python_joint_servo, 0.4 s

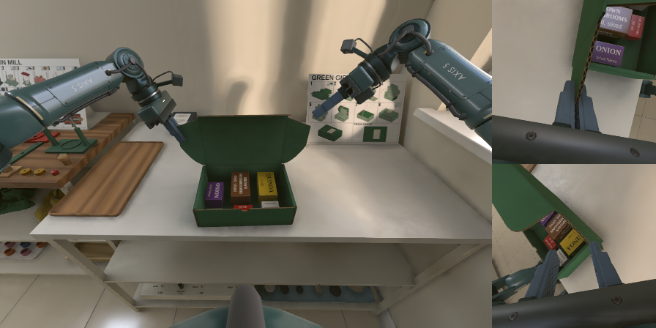R joints 88 39 -63 64 -68 90 -26, 586 -192 272, 9 66 -75, 83 -46 -32, 40. L joints 94 34 -83 60 -71 87 -63, 596 190 190, 2 -41 -91, -100 -1 -2, 2. Torso joints 340. Base. Head 0 39. Camera 115 0 479, 78 0 -63, 0 -100 0
right.servo_j([1.538, 0.688, -1.091, 1.113, -1.185, 1.564, -0.449])
right.gripper.move(0.040)
left.servo_j([1.632, 0.599, -1.454, 1.055, -1.236, 1.515, -1.091])
left.gripper.move(0.002)
torso.move(0.340)
base.move(0.000, 0.000, 0.000)
head.move(-0.001, 0.681)

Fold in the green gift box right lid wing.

right.servo_j([1.610, 0.542, -1.185, 0.937, -1.357, 1.709, -1.004])
left.servo_j([1.632, 0.599, -1.454, 1.055, -1.235, 1.515, -1.092])
left.gripper.move(0.000)
head.move(-0.002, 0.681)
